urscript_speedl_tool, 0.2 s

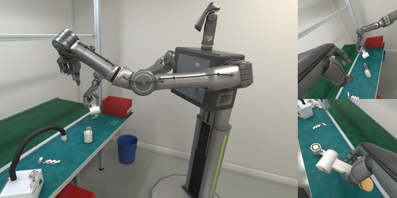R -379 567 1290, 35 92 -20, -90 26 -36, 32, tips 17 29 148, 29 79 150, 7 80 149, -12 50 66, -26 50 60. L -338 252 890, 5 97 23, 47 18 -87, 42, tips 18 -26 147, 28 -86 149, 8 -86 149, -12 -48 78, -25 -47 71. Camera 731, 2 35 94, 100 -7 0

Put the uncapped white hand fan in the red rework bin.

speedl(in_tool([-0.125, -0.199, -0.062, 0.25, -0.17, -0.50]), a=5) # right
rq_move(217) # right
set_thumb([0.000, 0.000, 0.000]) # right
set_index([0.000, 0.000, 0.000]) # right
set_middle([0.000, 0.000, 0.000]) # right
set_ring([0.000, 0.000, 0.000]) # right
set_little([0.000, 0.000, 0.000]) # right
speedl(in_tool([0.000, 0.000, 0.000, 0.00, 0.00, 0.00]), a=5) # left
rq_move(161) # left
set_thumb([0.000, 0.000, 0.000]) # left
set_index([0.000, 0.000, 0.000]) # left
set_middle([0.000, 0.000, 0.000]) # left
set_ring([0.000, 0.000, 0.000]) # left
set_little([0.000, 0.000, 0.000]) # left
